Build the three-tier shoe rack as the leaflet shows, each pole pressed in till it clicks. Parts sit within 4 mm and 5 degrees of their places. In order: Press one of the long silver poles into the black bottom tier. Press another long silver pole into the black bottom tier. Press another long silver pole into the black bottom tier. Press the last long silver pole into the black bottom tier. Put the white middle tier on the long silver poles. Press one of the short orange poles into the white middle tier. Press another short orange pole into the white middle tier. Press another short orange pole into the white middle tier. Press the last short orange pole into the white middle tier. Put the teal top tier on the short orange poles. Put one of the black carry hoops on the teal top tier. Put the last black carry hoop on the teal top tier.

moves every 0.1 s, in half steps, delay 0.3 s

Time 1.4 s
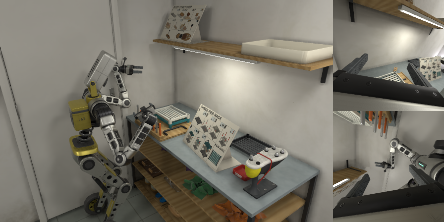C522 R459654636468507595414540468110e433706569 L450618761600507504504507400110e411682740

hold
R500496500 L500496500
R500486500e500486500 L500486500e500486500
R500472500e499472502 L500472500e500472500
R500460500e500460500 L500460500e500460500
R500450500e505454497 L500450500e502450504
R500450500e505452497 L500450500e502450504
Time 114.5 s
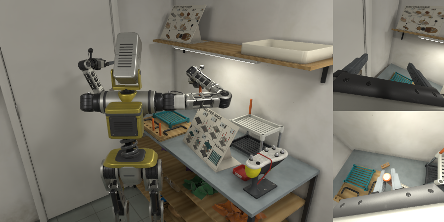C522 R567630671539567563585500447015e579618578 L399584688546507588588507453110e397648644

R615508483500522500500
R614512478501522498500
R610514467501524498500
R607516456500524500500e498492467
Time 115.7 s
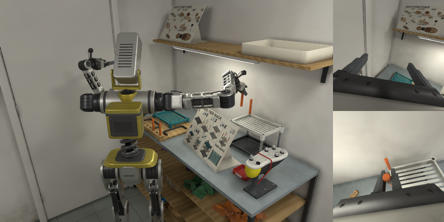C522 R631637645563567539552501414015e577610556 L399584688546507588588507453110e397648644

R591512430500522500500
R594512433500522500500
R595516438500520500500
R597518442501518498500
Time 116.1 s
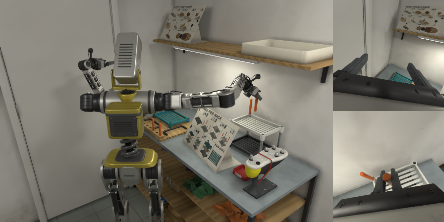C522 R650639629569567528537500407015e576608552 L399584688546507588588507453110e397648644

R596522447500514497500
R591530453498510499500
R570540465500506500500
R546546478
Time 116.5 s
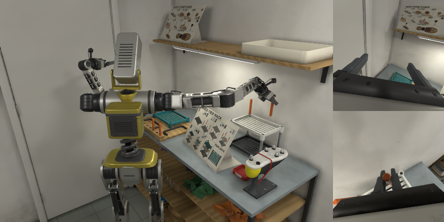C522 R673643614572567517523500403015e578612559 L399584688546507588588507453110e397648644

R523534491
R506520499
R499510502
R499504502
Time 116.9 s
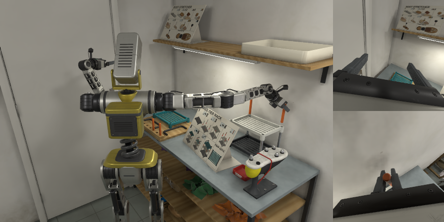C522 R684652608573567515520500402015e579616569 L399584688546507588588507453110e397648644

hold
hold
hold
hold
hold
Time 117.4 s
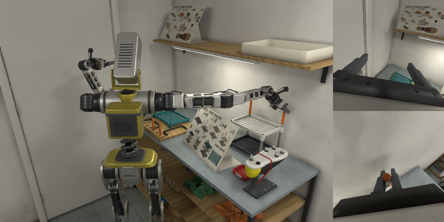C522 R684653608573567515520500402015e579617569 L399584688546507588588507453110e397648644

R500500503
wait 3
R500502500
R500506500
R498510499498500499500
R498512499
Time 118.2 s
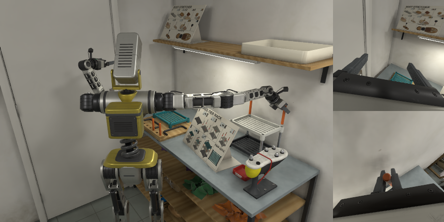C522 R684653608573567515520500402015e579617569 L399584688546507588588507453110e397648644

R500510500
R500510500
R500510500
R500510500
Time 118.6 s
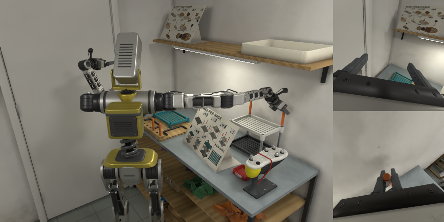C522 R684655608573567515520500402015e579617569 L399584688546507588588507453110e397648644

R500510500
R500512500
R500512500
R500510500
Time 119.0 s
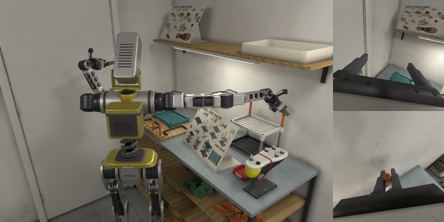C522 R684657608573567515520500402015e579617569 L399584688546507588588507453110e397648644

R500510500
R500510500
R500510500
R499510502
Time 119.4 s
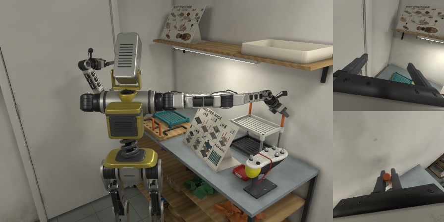C522 R684660608573567515520500402015e579617570 L399584688546507588588507453110e397648644

R499510502
R499504502
R500502500
hold
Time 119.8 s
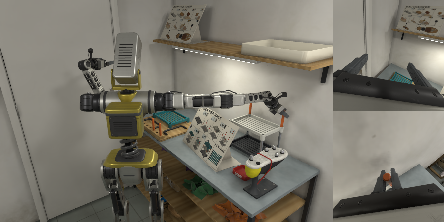C522 R684661608573566515520500402015e579618570 L399584688546507588588507453110e397648644

hold
R499502502500500500527
hold
hold
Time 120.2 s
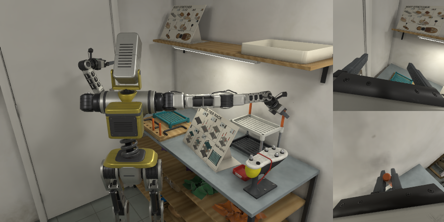C522 R684661608573566515520500402015e579617569 L399584688546507588588507453110e397648644

hold
R500486500
R502466501
R500446500
R497432500
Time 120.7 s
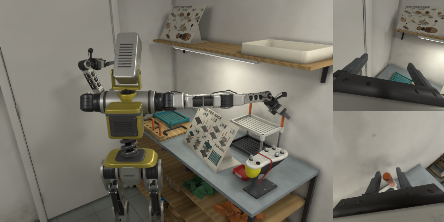C522 R684661608573566515520500402042e579617569 L399584688546507588588507453110e397648644

R482432503
R453446510500498500500
R425462519500492500500e486472419
R403478524499488502500
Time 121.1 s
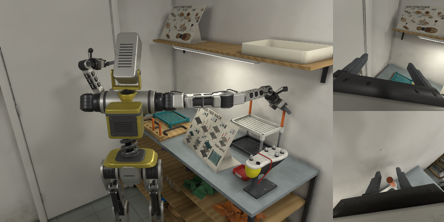C522 R683649609573567515520500402042e579615567 L399584688546507588588507453110e397648644

R392490530497482503500
R390500533496478502500
R390504539497476503500
R390508542496474505500
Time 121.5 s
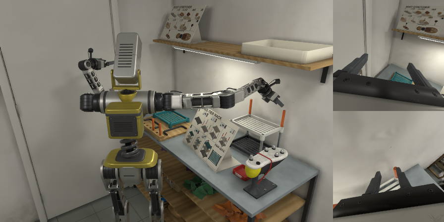C522 R669641612572566518525499403042e576610554 L399584688546507588588507453110e397648644

R391510547496472505500
R392512549496472505500
R392514549496474505500
R391514550497474503500
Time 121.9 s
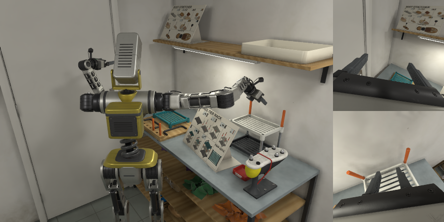C522 R646641620568568528541497409042e572606543 L399584688546507588588507453110e397648644

R393514552497474503500
R394512553496472505500e506510508
R394512553496472505500
R396510554497474503500
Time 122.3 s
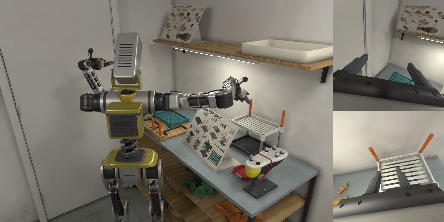C522 R621644632559570540560496420042e570604540 L399584688546507588588507453110e397648644

R396510554497474503500
R398508558497474503500
R399508559496474502500
R399508559496474502500
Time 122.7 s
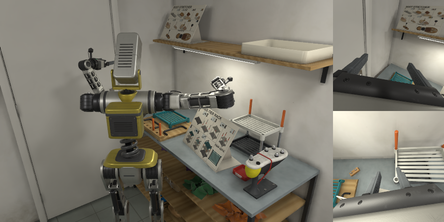C522 R598646643549572549574495433042e573606545 L399584688546507588588507453110e397648644

R399508559497474503500
R399510559497474503500
R397514555496474502500
R397518553496474502500
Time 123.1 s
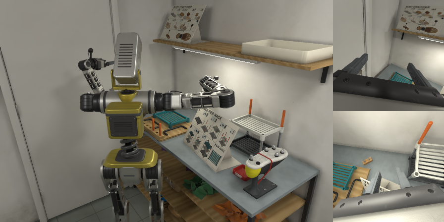C522 R577647656538574555586495448042e577611558 L399584688546507588588507453110e397648644

R397524547497474503500
R395528543497474503500
R395534536497474503500
R394538532497472503500e482530576
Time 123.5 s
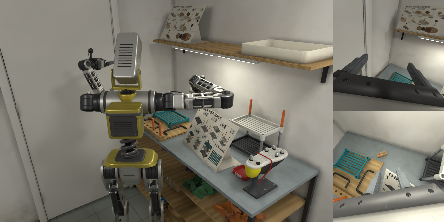C522 R558650666527576559593495464042e579617572 L399584688546507588588507453110e397648644

R393542523496474502500e480528572
R394540519497474500500e473536571
R392546512497474503500e472538562
R393546508497474503500e466540560
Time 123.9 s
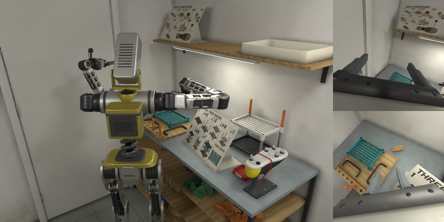C522 R535657674514578561598496482042e577625589 L399584688546507588588507453110e397648644

R393544500497474503500e464538556
R394546496497474503500
R394550493497474503500
R395552492496476502500
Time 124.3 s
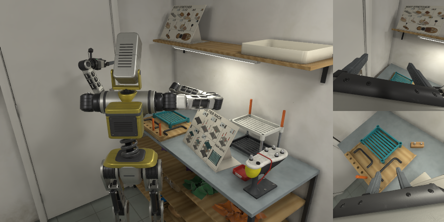C522 R512667677501579561600497501042e570633603 L399584688546507588588507453110e397648644

R402556497497480500500
R411562504499486502500
R430562512499492502500
R458554520500496500500e466524519
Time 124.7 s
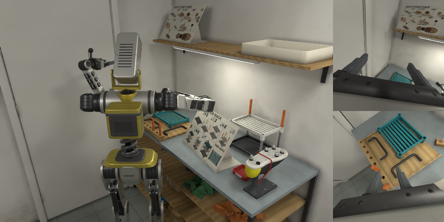C522 R489677676489581558598499520042e561642615 L399584688546507588588507453110e397648644

R480538518
R494518511
hold
hold
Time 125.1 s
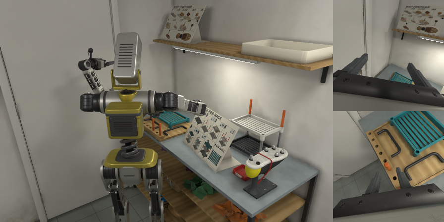C522 R474690679485581556596499527042e550650622 L399584688546507588588507453110e397648644

hold
hold
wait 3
R498516512
R495534522
